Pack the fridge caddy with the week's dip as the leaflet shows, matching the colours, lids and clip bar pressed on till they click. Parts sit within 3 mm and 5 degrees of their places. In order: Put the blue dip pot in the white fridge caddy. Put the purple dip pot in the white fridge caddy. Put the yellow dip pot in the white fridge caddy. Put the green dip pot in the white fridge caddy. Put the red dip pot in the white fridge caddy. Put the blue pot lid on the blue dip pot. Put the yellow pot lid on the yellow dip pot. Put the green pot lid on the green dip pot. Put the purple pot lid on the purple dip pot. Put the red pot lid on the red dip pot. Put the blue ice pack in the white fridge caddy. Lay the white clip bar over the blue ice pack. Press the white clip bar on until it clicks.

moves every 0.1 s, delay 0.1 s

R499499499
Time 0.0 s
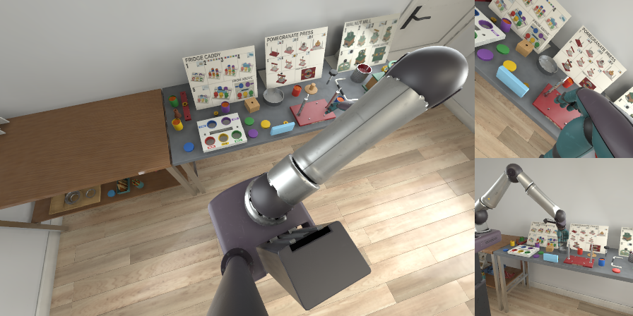C564 R612664374500600500461500592096t515488623i521606624m504606625r487607622l472604602e576553310

B503498499
B510492496
B521484491
B532475486
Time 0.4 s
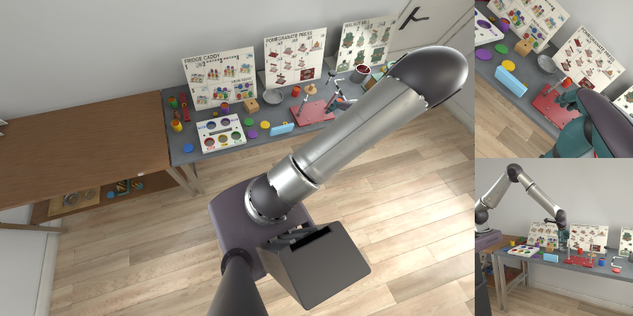C564 R613664375500600500461500592096t515488623i521606624m504606625r487607622l472604602e576553310

B540469483
B546464481
B549461479
B551459478
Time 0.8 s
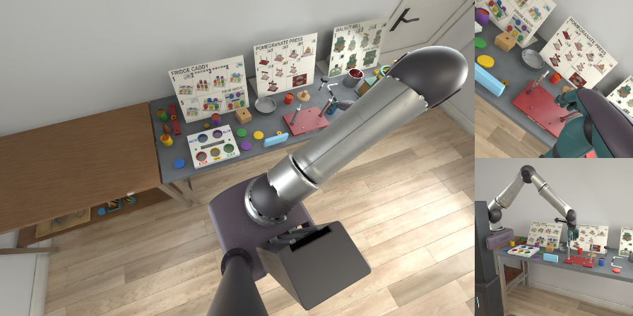C564 R612664374500600500461500592096t515488623i521606624m504606625r487607622l472604602e576553310

B550460478
B547463480
B541467482
B534473485
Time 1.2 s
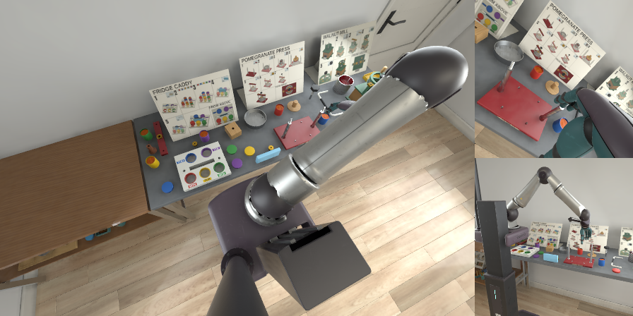C565 R612665374500600500461500592096t515488623i521606624m504606625r487607622l472604602e575553307

B525480489
B515489494
hold
hold
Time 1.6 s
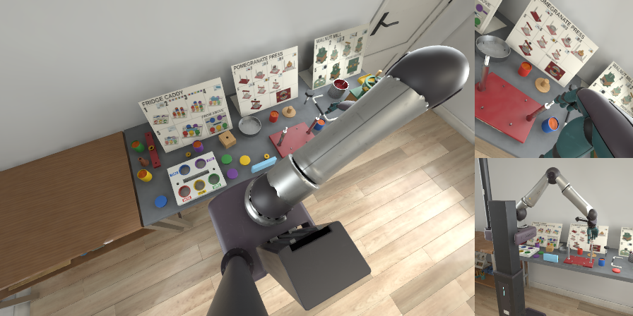C565 R612665373500600500461500592096t515488623i521606624m504606625r487607622l472604602e575553308

hold
hold
hold
hold
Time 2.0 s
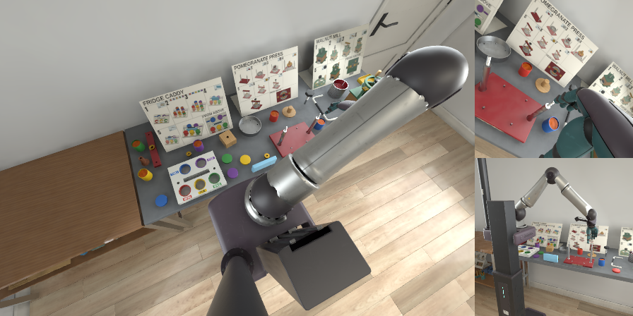C564 R612664374500600500461500592096t515488623i521606624m504606625r487607622l472604602e576553310

hold
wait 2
Ri501500500r500495501
Rm501500500r500472499l501485506
Ri502500500m502500500r501440477l505454502
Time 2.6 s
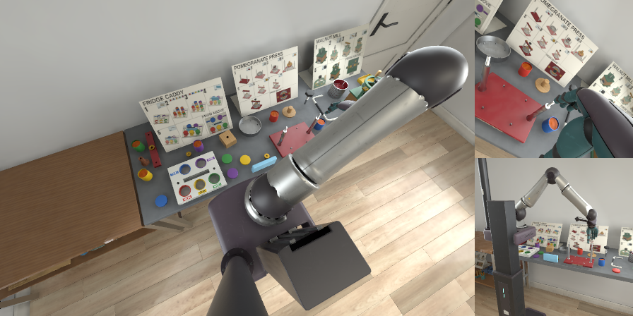C564 R612664374500600500461500592096t515488623i521606624m504606625r487607622l472604602e576553310

Rr502443452l507438477
Rr506470449l506455454
Rr502493473l504484459
hold
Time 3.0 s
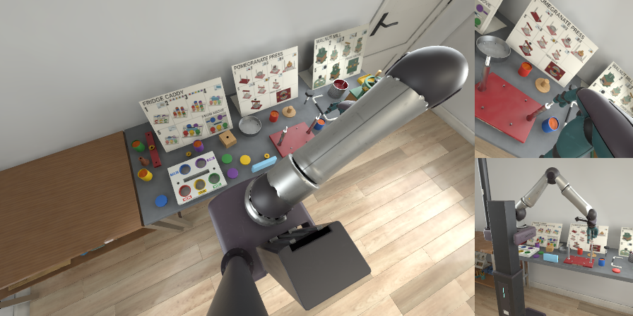C564 R612664374500600500461500592096t515488623i523605624m506606625r490541586l477544592e576553310

Rr500500496l501500495
R501498504t500509501i500492501m500491500l501500498
R504496514t500511501m500489500
R509494529t500507501i500493501m500495500l500501499
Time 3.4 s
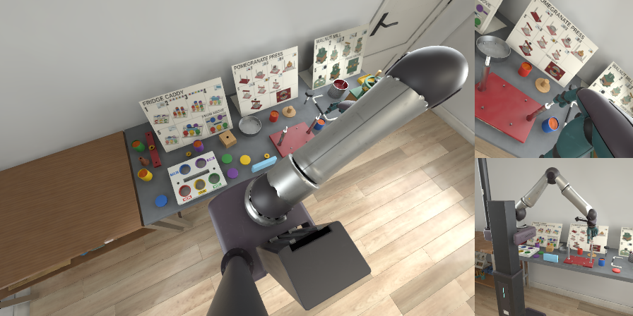C564 R612664374500600500461500592096t515490624i523603625m506604625r491540567l479538561e576553310

R514495545i501499500m500499500
R518499556t500508501i500495500m500496500r499500499l500501499
R519510560t500502500i501500500m500499500r499500500e511543535
R517523555t500509501i500497501m500496500r500500499l500500499e514550533
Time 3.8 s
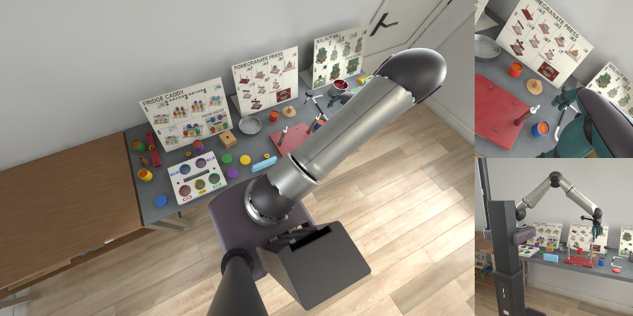C564 R617663388500600500461500592082t515499625i524596626m506597625r490540566l479539560e577560318

R514540544t500497499i500501500m501500500r500500501l500499500e514555529
R510552532e514557524
R506562520501500499500m500501500e513556518
R503561511e512551512
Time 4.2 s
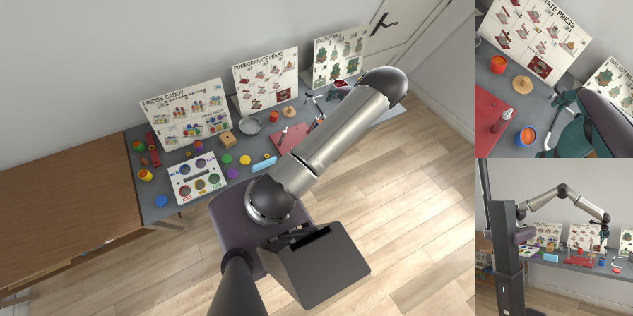C565 R623675404499600499461501592079t515501625i524595626m507595625r490540566l478539559e581578329

R502552504t500499500
R501537500
R500520499
hold
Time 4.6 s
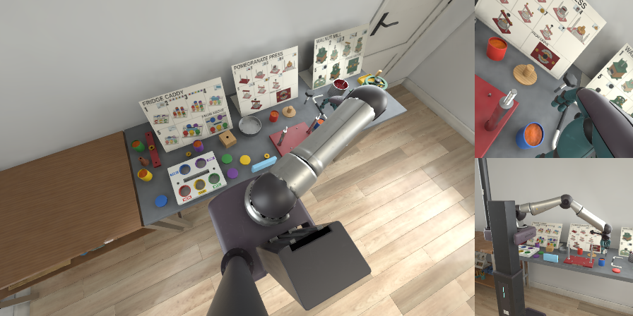C565 R624693408500600500461500592082t515498624i524595626m506595625r490540567l478539559e585593333

hold
hold
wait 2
R499498498
R499498497
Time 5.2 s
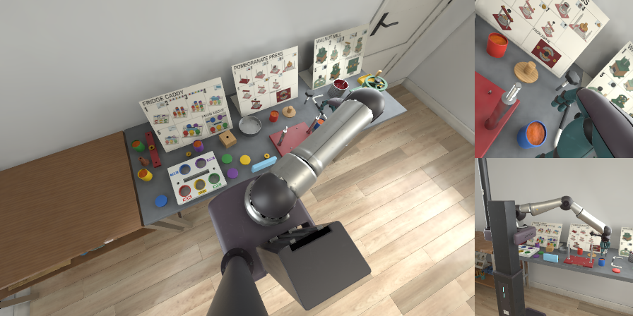C565 R624695408500600500461500592082t515498624i524595626m506595625r490540567l478539559e585595333

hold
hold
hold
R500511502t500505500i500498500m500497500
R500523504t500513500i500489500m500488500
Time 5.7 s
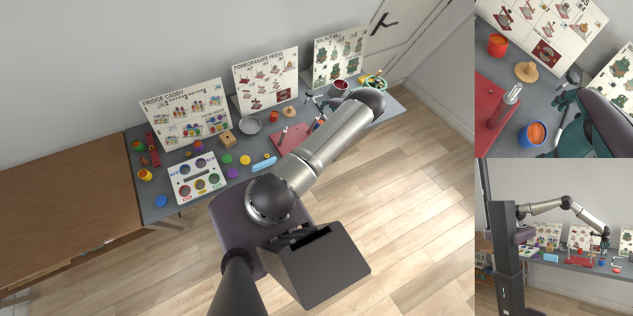C565 R624695407500600500461500592082t515498624i524595626m506595625r490540567l478539559e585594333

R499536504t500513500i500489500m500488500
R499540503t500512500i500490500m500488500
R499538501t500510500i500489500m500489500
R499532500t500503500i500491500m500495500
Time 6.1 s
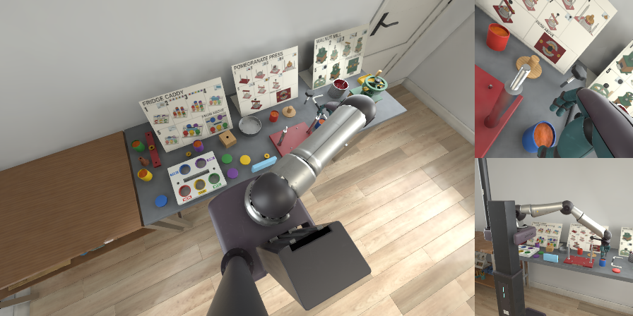C565 R624705409500600500461500592056t515512624i524584626m506582625r490540567l478539559e585604334

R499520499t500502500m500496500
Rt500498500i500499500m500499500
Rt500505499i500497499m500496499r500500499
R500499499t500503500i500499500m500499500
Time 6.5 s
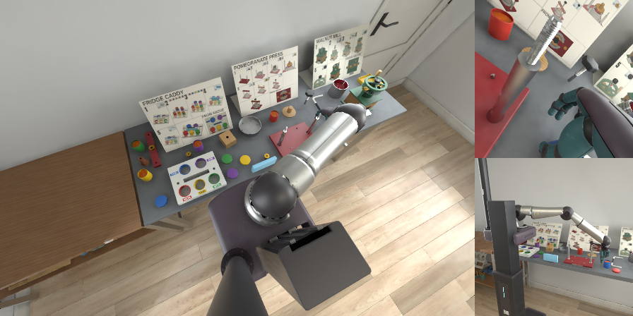C565 R624714409500600500461500592044t515516624i524575626m506575625r490540567l478539559e585612335

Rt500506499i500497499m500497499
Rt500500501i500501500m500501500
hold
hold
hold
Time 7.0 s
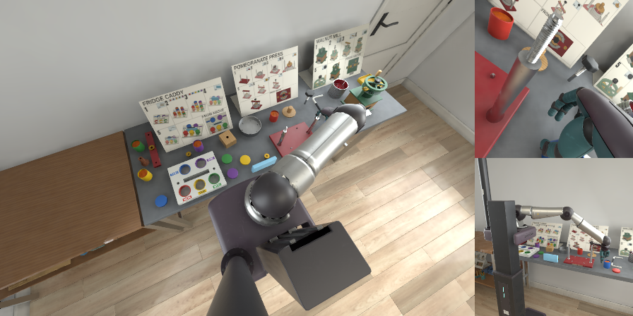C565 R624714409500600500461500592040t515519625i524574625m506574625r490540566l478539559e585613335

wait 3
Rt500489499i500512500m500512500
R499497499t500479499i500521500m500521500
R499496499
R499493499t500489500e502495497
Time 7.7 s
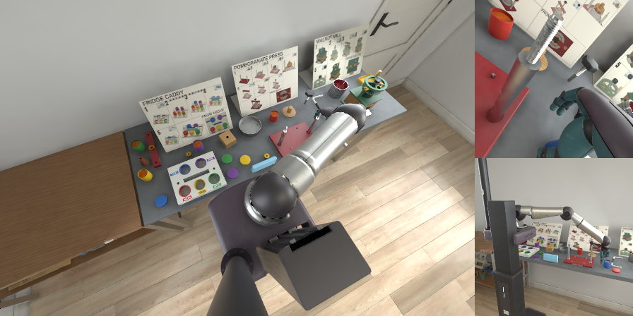C565 R624714409500600500461500592071t515505624i524590626m506590625r490540566l478539559e585613335

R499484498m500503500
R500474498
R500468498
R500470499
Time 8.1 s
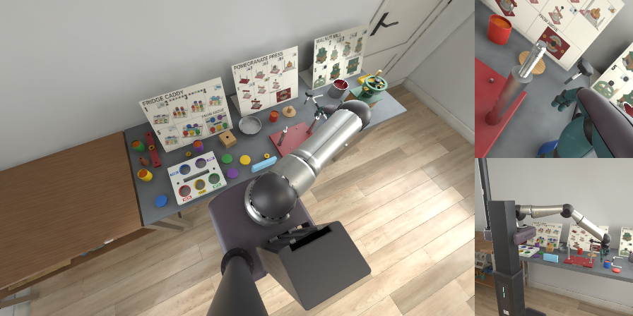C565 R624708409500600500461500592082t515498624i524595625m506595625r490540566l478539559e586608334

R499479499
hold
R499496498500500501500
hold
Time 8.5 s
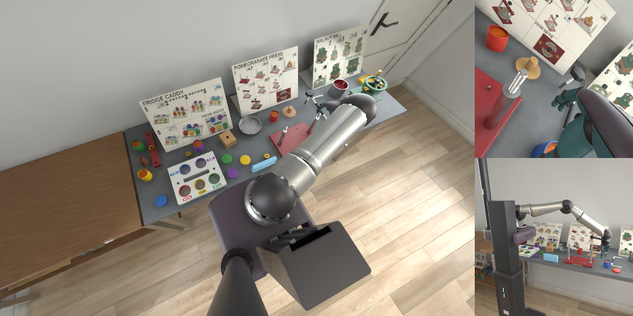C565 R624702409500600500461500592082t515498624i524595625m506595625r490540566l478539559e585601334

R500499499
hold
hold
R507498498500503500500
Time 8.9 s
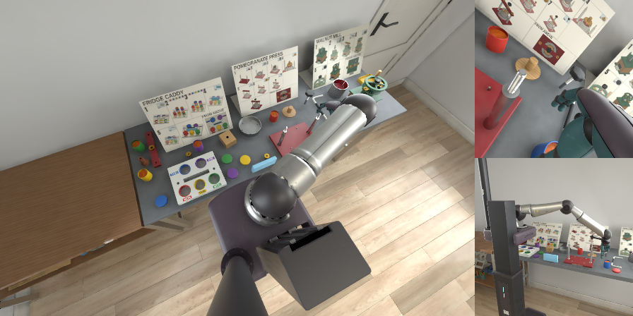C565 R624702409499600500461500592082t515498624i524595625m506595625r490540566l478539559e585602334

R515497498500506499500
R525497497500510499500
R529499497500512499500
R527502497500511500500
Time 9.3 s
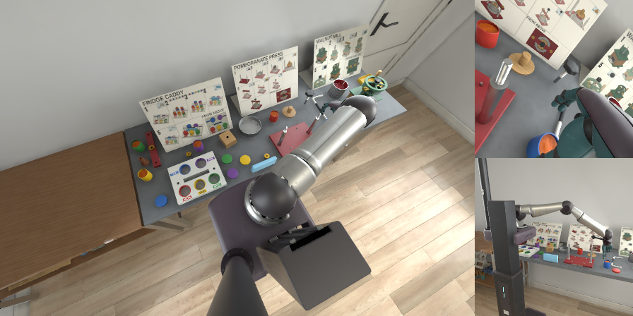C565 R630701409500600500468500595082t515498624i524595625m506595625r490540566l478539559e586603334

R520505498500508500500
R510505498500505500500
hold
hold
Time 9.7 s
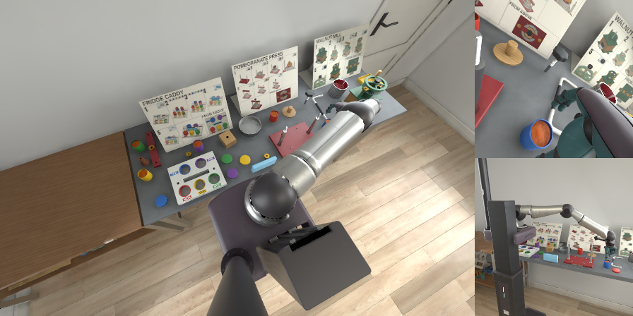C565 R636703408500600500477500597082t515498624i524595625m506595625r490540566l478539559e587608333

hold
R500511499501500499500t500506500i500493500m500494500
R500522499t500512500i500487500m500488500
R500531499t500512500i500487500m500488500e503533497
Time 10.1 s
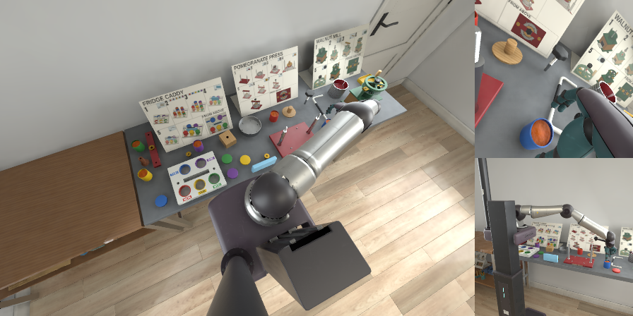C564 R636705408500600500478500597075t515501625i524591625m506592625r490540566l478539559e587608333

R500528499t500511500i500488500m500488500
R500519499t500510500i500495500m500490500
Rt500508500i500495500m500495500
Rt500498500i500499500m501500500
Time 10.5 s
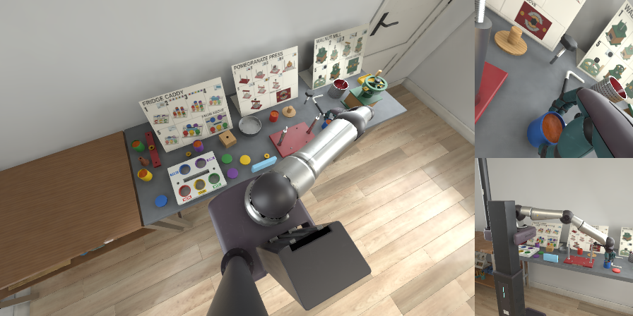C565 R636714408501600500478500597048t515514625i524578625m506577625r490540566l478539559e587618332

Rt500506499i500496500m500497499r500501499
Rt501515498i499492499m500493498r500500497l501501498
Rt501520496i499490498m499491497r500500497
Rm500491498r500500497l501501497
Rt501522496i499488498m500489498r500500497
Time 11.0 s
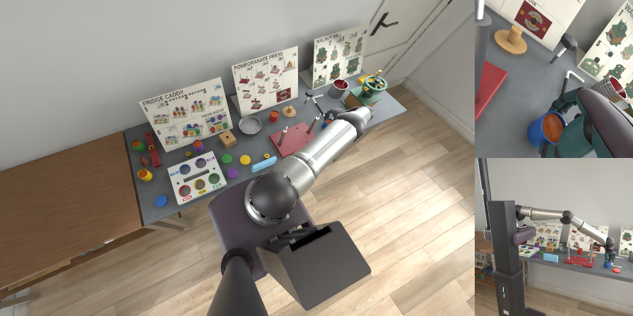C564 R637714408501600500478500597045t515516624i524576625m506576625r490540563l479539557e588619332

Rr500500497l500500498
Rr500500497l500500498
Rl500500498
Rt502521496r500501497l500501498
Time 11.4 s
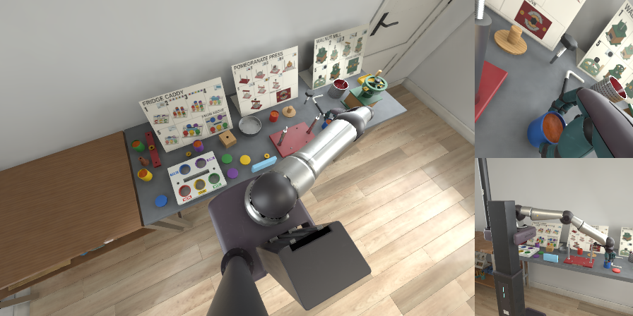C564 R637714408501600500478500597045t515516624i524576625m506576625r490540560l479540555e588619332

hold
Rt502520497i499489499l500501498
Rt502519497m500490498r500501499
R499497498i499490498m500491498l500501499
R499486498t502518497r500501499l500501499
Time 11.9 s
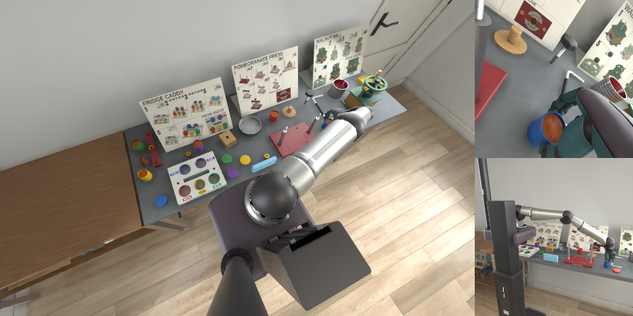C564 R637714408501600500478500597045t515515624i524575626m506575625r490541557l478541552e588619332

R499471499t501517497i499492498m500492498r499501499
R500452500t501516498r499501499
R499439499
R499431499t501518497i499491499r500501500e497445496
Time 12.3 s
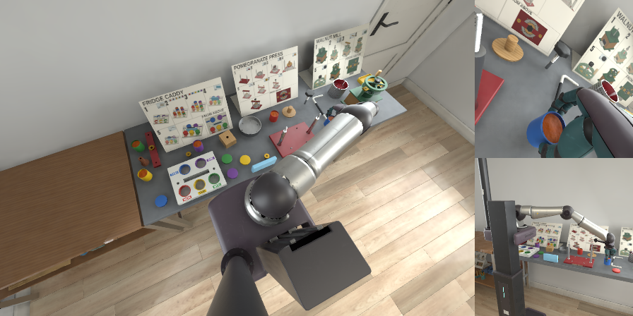C565 R636707408501600500478500597045t515515624i524575625m506575625r490542556l478542551e587611332

R498428498
R496429497t501520497
R492430495500499501500
R481435492500498501500t502518497e484446490
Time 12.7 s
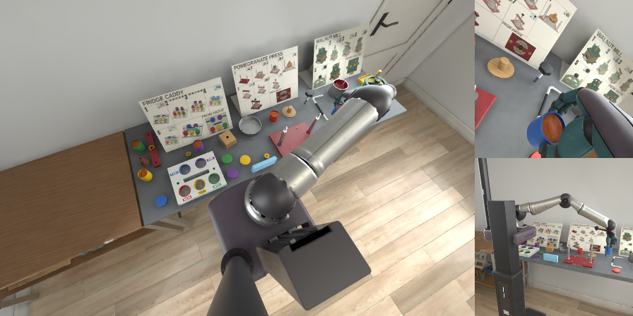C565 R636680408501600501478500597045t515515624i524575625m507575625r490543556l478542551e585591331

R469441488500497501500e480441487
R455454483499496500500t501516497e475439484
R445466480500495500500e472442482
R438481477500494500500t501515498i498492499e473450481
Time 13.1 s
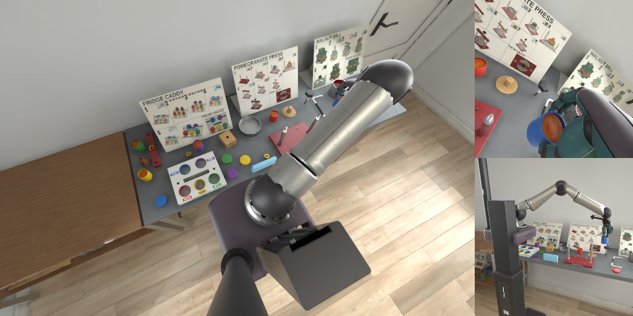C564 R625661404501600501474500597045t516515624i524575626m507575625r490543556l478542551e579571327

R435490476500493501500t501516497e474458481
R434496475499492501500t501517497i499491498e476464482
R434498475499492500500e477468482
R434499475499492500500t501518497e478471482
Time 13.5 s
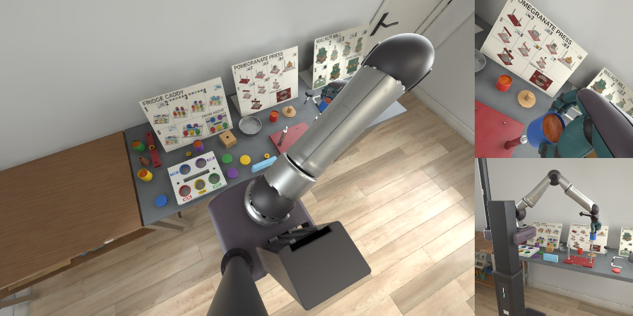C564 R606658398500600501468499595045t515515624i524575626m506575625r490543556l478542551e569554320

R433499475500491500500
R433499475500490501500t501519497i499490499m499491498
R434499475500490501500
R434499475500489501500e481482484
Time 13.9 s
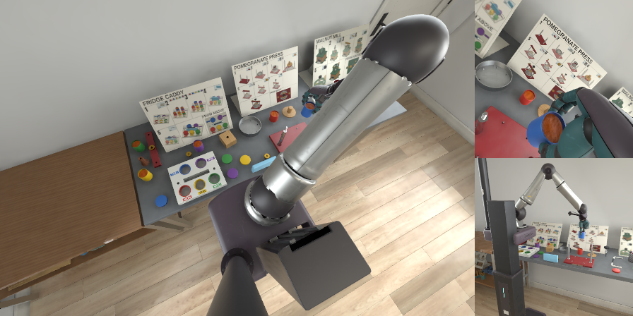C564 R580658389500600501456500590045t515515624i524575626m506575625r490543556l478542551e562545314

R434499475500489500500e482483484
R434499475500487500500t501517498i499491498m500492498e483485485
R434499475499487500500e482486488
R434499476499486500500t501515498i499492498m500493498
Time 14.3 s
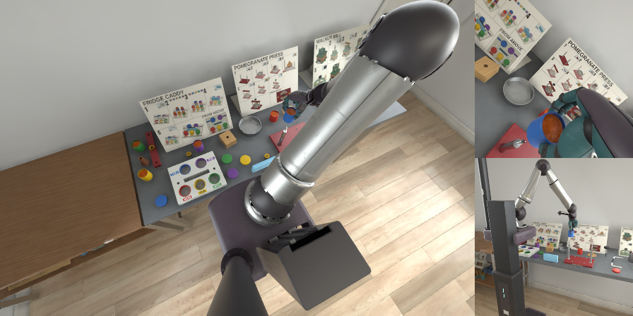C564 R557658381501600501444500583045t515515624i524575626m506575625r490543556l478542551e555538309

R434499476500485501500i499493499m500494498
R434499476500484501500
R435499475500483501500t501517497i499492499m500493498e485493494
R435499475500482500500t501518497e485494496
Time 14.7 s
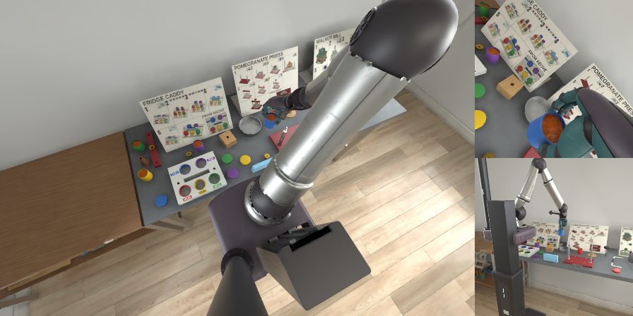C564 R534658373500600501430500572045t515515624i524575625m506575625r490543556l478542551e549534306

R435499475500482500500i499491498e486495498
R434499475500481500500m500492498e486496501
R434499476500480500500e486498503
R435499475500479501500
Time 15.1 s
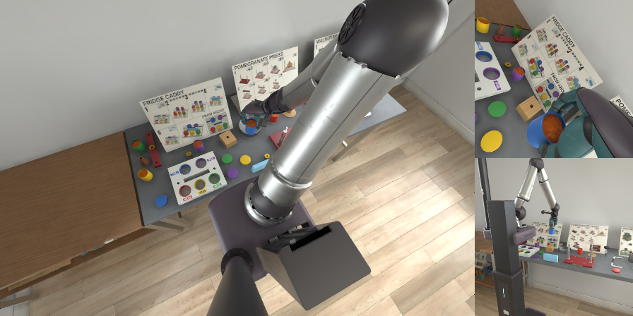C564 R511658365501600501416500554045t515515624i524575625m506575625r490543556l478542551e544532305

R435499476500479501500
R435499475500479501500t501519497i499490499
R435499476500479500500e484503515
R435499475500480500500
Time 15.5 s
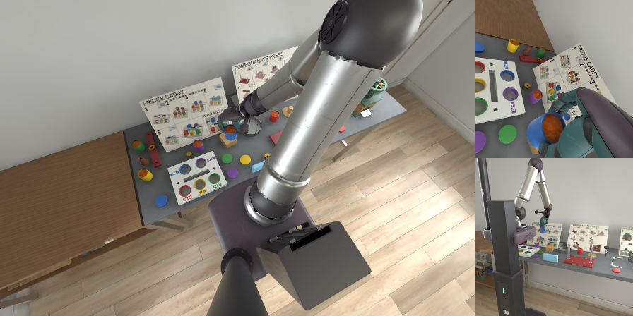C564 R491657358500600501406500535045t515515624i524575625m506575625r490543556l478542551e538532308

R435499476500480500500t501518497
R435499475500481501500
R435499476500481501500t501516497i498491498m500493498e473507521
R435500476500482501500e470509521
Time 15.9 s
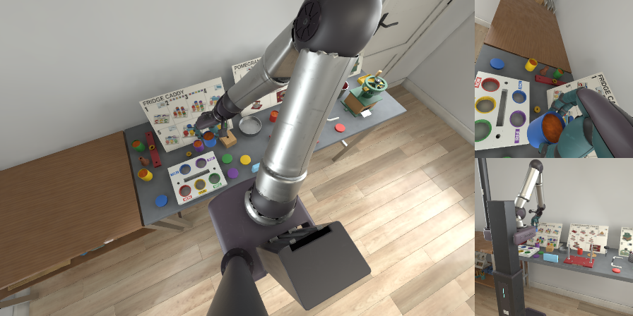C564 R466658349500600501400500508045t515515624i524575626m506575625r490543556l478542551e531534314

R436502476500483500500t501515498i499492499e466511522
R438510476500484500500t501518497i499491498
R442520477500486501500t501520497i499490498m500492498
R451536481500489501500
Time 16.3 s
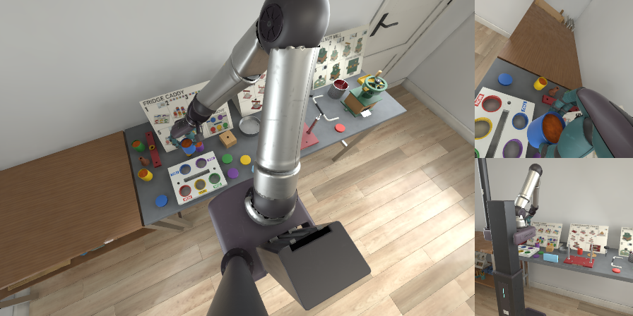C564 R443660341501600500401501487045t515515624i524575625m506575625r490543556l478542551e519537321

R462549485500491501500
R476559490t501519497e478555554
R488564494500497501500e490564556
R496567498e499570554
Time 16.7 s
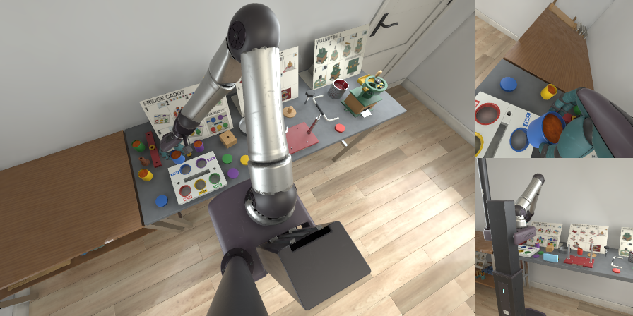C564 R430677336500600500403500477045t515515624i524575625m506575625r490543556l478542551e507551337

R500565499e503571548
R501556499t501518497i499491498e504563537
R502542499e505550525
R502525499e504531514
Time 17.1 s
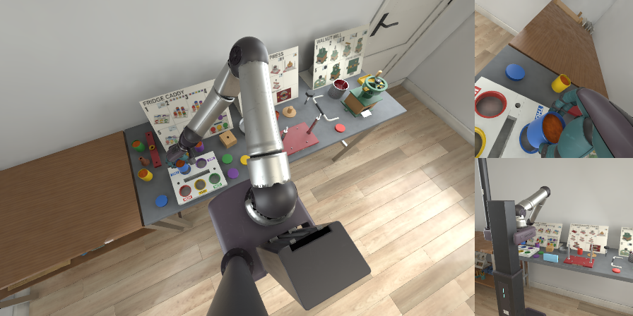C565 R429699336500600500403500477045t515515624i524575625m506575625r490543556l478542551e507574353

Re503514506
Rt501520497i499490499
hold
hold
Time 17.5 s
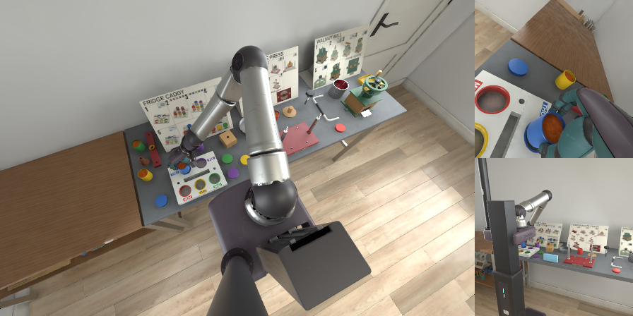C564 R429703336500600500403500477045t515515624i524575625m506575625r490543556l478542551e508581357

R500505503t501518497
R499511505500500499500
R499516505t501516497i499491498m500493498
R499517502
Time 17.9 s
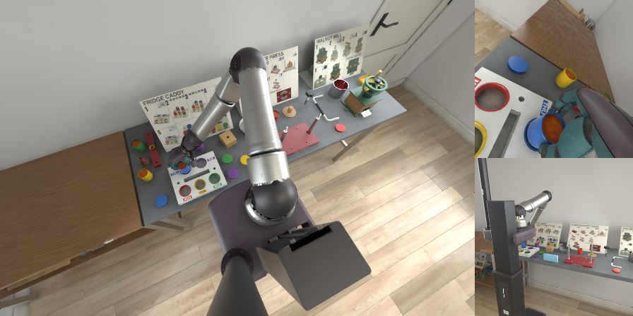C564 R429706337500600500403500477045t515515624i524575626m506575625r490543556l478542551e507583357

R501518500t501515498
R501516499t501518497
R502511499t501520497i499491498m500492498
R501505500i499490498
